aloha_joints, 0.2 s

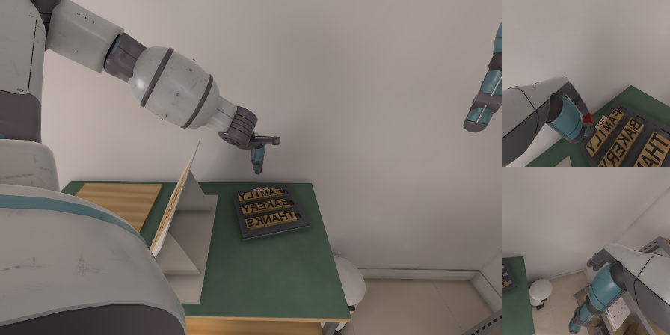R joints 118 20 -64 111 70 -113 81, 597 76 1374, 0 0 -100, 100 0 0, 119, tips 21 -14 152, 30 130 154, 6 130 155. L joints -6 115 -4 120 44 -47 107, 607 536 1007, 9 -2 -100, -79 -60 -6, 8, tips 22 -38 153, 24 -77 155, 9 -56 78. Torso joints 508. Base. Camera 155 65 1492, 53 60 -60, 75 -66 0
[-0.100, 2.011, -0.072, 2.094, 0.760, -0.825, 1.862, 0.07, 0.022, -0.038, 0.153, 0.024, -0.077, 0.155, 0.009, -0.056, 0.078, 2.068, 0.350, -1.110, 1.941, 1.218, -1.976, 1.410, 1.00, 0.021, -0.014, 0.152, 0.030, 0.130, 0.154, 0.006, 0.130, 0.155, 0.508, 0.000, 0.000, 0.000]

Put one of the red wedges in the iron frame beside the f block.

[-0.313, 2.038, 0.117, 2.037, 0.791, -0.906, 1.938, 0.00, 0.024, -0.050, 0.150, 0.025, -0.065, 0.152, 0.009, -0.056, 0.078, 2.063, 0.354, -1.110, 1.940, 1.217, -1.972, 1.407, 1.00, 0.021, -0.014, 0.152, 0.030, 0.130, 0.154, 0.006, 0.130, 0.155, 0.508, 0.000, 0.000, 0.000]
